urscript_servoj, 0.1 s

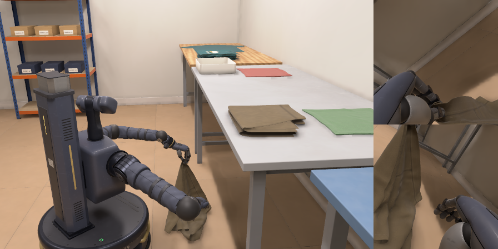R joints 25 79 -65 119 -3 -18 84, 450 -276 191, 23 25 -94, 92 26 29, 75, tips 15 2 124, 21 92 126, 4 92 125, -13 92 122, -27 92 108. L joints 79 28 -85 89 56 -45 32, 637 -1 333, 17 -13 -98, -76 62 -21, 0, tips 16 -38 126, 18 -53 126, 5 -50 127, -13 -47 121, -28 -49 109. Torso joints 66. Base. Camera -665 -1340 1230, 66 67 -33, 71 -70 -1
servoj([0.4377, 1.3749, -1.1416, 2.0754, -0.0561, -0.3190, 1.4651]) # right
rq_move(55) # right
set_thumb([0.015, 0.002, 0.124]) # right
set_index([0.021, 0.092, 0.126]) # right
set_middle([0.004, 0.092, 0.125]) # right
set_ring([-0.013, 0.092, 0.122]) # right
set_little([-0.027, 0.092, 0.108]) # right
servoj([1.3750, 0.4873, -1.4893, 1.5544, 0.9821, -0.7771, 0.5534]) # left
rq_move(255) # left
set_thumb([0.016, -0.038, 0.126]) # left
set_index([0.018, -0.053, 0.126]) # left
set_middle([0.005, -0.050, 0.127]) # left
set_ring([-0.013, -0.047, 0.121]) # left
set_little([-0.028, -0.049, 0.109]) # left
set_torso([0.066])
set_base([0.000, 0.000, 0.0000])

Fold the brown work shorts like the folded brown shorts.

servoj([0.3516, 1.4220, -1.0865, 2.1022, -0.1621, -0.3235, 1.5828]) # right
set_little([-0.028, 0.094, 0.107]) # right
servoj([1.3819, 0.4549, -1.4955, 1.5465, 0.9913, -0.7789, 0.5526]) # left
set_thumb([0.019, -0.074, 0.109]) # left
set_index([0.020, -0.034, 0.118]) # left
set_middle([0.005, -0.038, 0.121]) # left
set_torso([0.065])
set_base([0.005, 0.000, 0.0207])
